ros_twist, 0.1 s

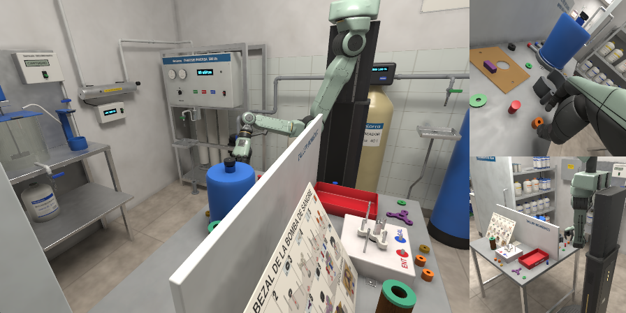R 443 -376 58, 0 1 -100, 99 13 0, 19, tips 19 29 149, 20 83 150, 8 52 89, -14 49 79. Base. Camera 1379 108 576, -80 -46 -38, -48 88 -5

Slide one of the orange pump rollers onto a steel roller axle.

twist: {linear: {x: -0.006, y: -0.002, z: -0.019}, angular: {x: 0.00, y: 0.00, z: 0.00}}
gripper: {position: 0.019}
thumb: {thumb_x: 0.000, thumb_y: 0.000, thumb_z: 0.000}
index: {index_x: 0.000, index_y: 0.000, index_z: 0.000}
middle: {middle_x: 0.000, middle_y: 0.000, middle_z: 0.000}
ring: {ring_x: 0.000, ring_y: 0.000, ring_z: 0.000}
cmd_vel: {linear: {x: 0.000, y: 0.000}, angular: {z: 0.00}}
